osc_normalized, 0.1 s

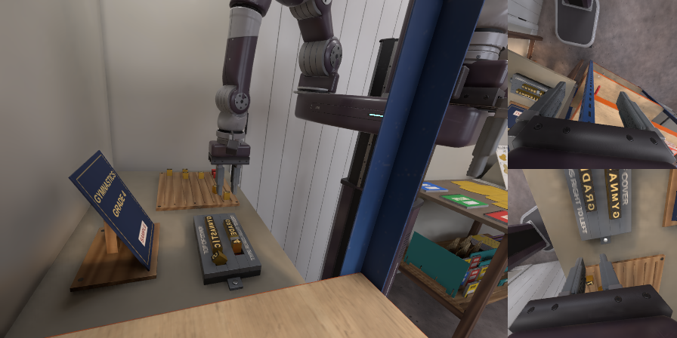R 375 -162 928, 0 0 -100, 95 -31 -1, 28. L 269 208 1111, 0 0 -100, 0 100 0, 94. Base. Camera 672 307 1166, -60 -74 -30, -79 60 11

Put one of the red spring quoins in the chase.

[-0.064, -0.152, -0.001, 0.008, -0.005, 0.007, 0.40, 0.000, 0.000, 0.000, 0.000, 0.000, 0.000, -1.00, 0.000, 0.000, 0.000]
